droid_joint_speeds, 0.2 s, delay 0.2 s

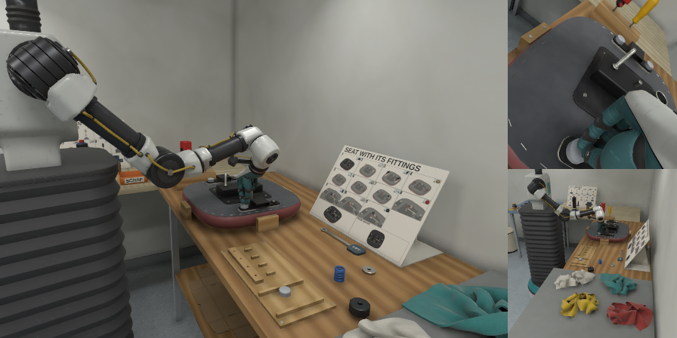R joints 40 -4 66 34 -97 -73, 557 -90 78, 0 0 -100, 13 99 0, 0, tips 15 44 123, 23 49 125, 4 47 124, -10 40 63, -21 39 57. Torso joints 399. Base. Camera -23 -971 473, 55 79 -26, 82 -57 2

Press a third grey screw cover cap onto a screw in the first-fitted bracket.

[-0.01, 0.01, 0.00, 0.01, 0.00, -0.01, 1.00, 0.000, 0.000, 0.000, 0.000, 0.000, 0.000, 0.004, 0.006, 0.002, 0.001, -0.001, -0.009, -0.003, 0.000, -0.008, -0.001, 0.000, 0.000, 0.00]
